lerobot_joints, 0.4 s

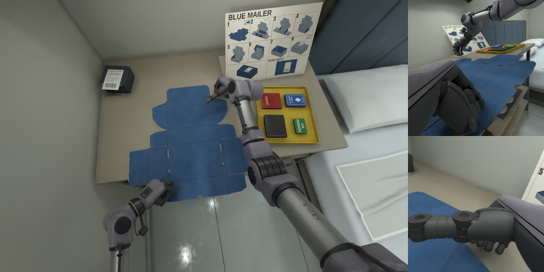R joints 38 -3 55 26 -51 -8, 701 -141 831, 7 40 -92, 98 12 13, 39, tips 107 -16 71, 20 38 111, 5 40 110, -10 39 107, -27 39 98. L joints -31 5 127 60 -62 -35, 283 100 816, 0 -58 -82, -80 49 -34, 0, tips 21 -43 80, 20 -44 123, 5 -44 74, -11 -40 66, -27 -37 60. Torso joints 467. Base. Head -9 69. Camera 216 -8 1554, 36 -5 -93, -15 -99 0
{"right_j1.pos": 37.7, "right_j2.pos": -3.5, "right_j3.pos": 54.8, "right_j4.pos": 25.5, "right_j5.pos": -50.8, "right_j6.pos": -8.5, "right_grip.pos": 41, "right_thumb_x.pos": 106.7, "right_thumb_y.pos": -15.5, "right_thumb_z.pos": 70.8, "right_index_x.pos": 19.9, "right_index_y.pos": 37.9, "right_index_z.pos": 111.3, "right_middle_x.pos": 5.0, "right_middle_y.pos": 39.9, "right_middle_z.pos": 109.9, "right_ring_x.pos": -10.3, "right_ring_y.pos": 38.6, "right_ring_z.pos": 106.5, "right_little_x.pos": -26.7, "right_little_y.pos": 39.4, "right_little_z.pos": 97.8, "left_j1.pos": -30.8, "left_j2.pos": 4.7, "left_j3.pos": 127.4, "left_j4.pos": 59.6, "left_j5.pos": -62.4, "left_j6.pos": -35.1, "left_grip.pos": 0, "left_thumb_x.pos": 20.6, "left_thumb_y.pos": -43.5, "left_thumb_z.pos": 80.4, "left_index_x.pos": 20.2, "left_index_y.pos": -44.4, "left_index_z.pos": 123.4, "left_middle_x.pos": 5.0, "left_middle_y.pos": -43.7, "left_middle_z.pos": 74.1, "left_ring_x.pos": -11.3, "left_ring_y.pos": -40.4, "left_ring_z.pos": 66.2, "left_little_x.pos": -26.9, "left_little_y.pos": -37.1, "left_little_z.pos": 59.9, "t1.pos": 466.9, "forward.pos": 0.0, "left.pos": 0.0, "turn_left.pos": 0.0, "pan.pos": -8.6, "tilt.pos": 68.8}

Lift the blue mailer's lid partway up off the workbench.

{"right_j1.pos": 44.8, "right_j2.pos": -3.2, "right_j3.pos": 38.8, "right_j4.pos": 29.0, "right_j5.pos": -42.2, "right_j6.pos": -13.6, "right_grip.pos": 41, "right_thumb_x.pos": 105.7, "right_thumb_y.pos": -18.5, "right_thumb_z.pos": 70.1, "right_index_x.pos": 20.1, "right_index_y.pos": 38.3, "right_index_z.pos": 111.7, "right_middle_x.pos": 5.0, "right_middle_y.pos": 40.2, "right_middle_z.pos": 109.9, "right_ring_x.pos": -10.2, "right_ring_y.pos": 38.6, "right_ring_z.pos": 106.5, "right_little_x.pos": -27.0, "right_little_y.pos": 39.7, "right_little_z.pos": 97.4, "left_j1.pos": -30.4, "left_j2.pos": 4.9, "left_j3.pos": 125.6, "left_j4.pos": 60.5, "left_j5.pos": -61.7, "left_j6.pos": -36.4, "left_grip.pos": 0, "left_thumb_x.pos": 20.7, "left_thumb_y.pos": -44.1, "left_thumb_z.pos": 80.0, "left_index_x.pos": 20.2, "left_index_y.pos": -45.8, "left_index_z.pos": 123.6, "left_middle_x.pos": 5.0, "left_middle_y.pos": -43.2, "left_middle_z.pos": 74.7, "left_ring_x.pos": -11.1, "left_ring_y.pos": -40.4, "left_ring_z.pos": 66.1, "left_little_x.pos": -26.9, "left_little_y.pos": -36.9, "left_little_z.pos": 60.2, "t1.pos": 466.9, "forward.pos": -0.1, "left.pos": 0.0, "turn_left.pos": 0.0, "pan.pos": -8.5, "tilt.pos": 68.8}
